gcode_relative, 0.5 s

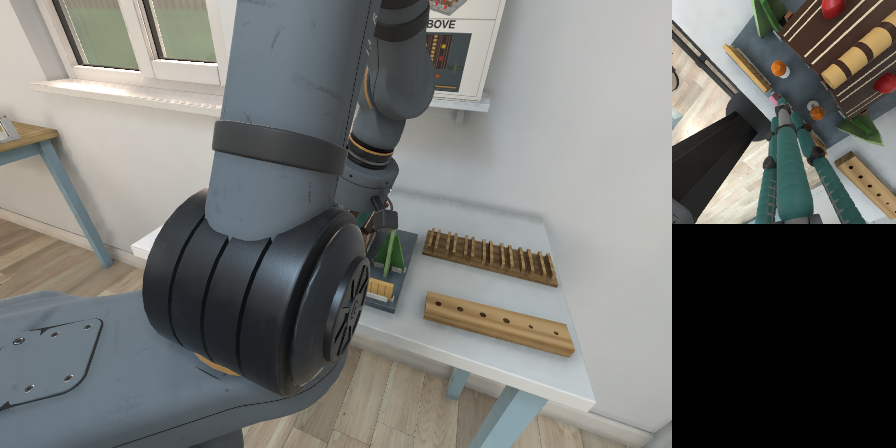R 437 -45 900, 1 29 -96, 100 -2 0, 25. Base. Camera 48 -207 1248, 77 29 -56, 36 -93 1

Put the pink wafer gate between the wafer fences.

G91 G1 X-0.6 Y-13.0 Z38.4
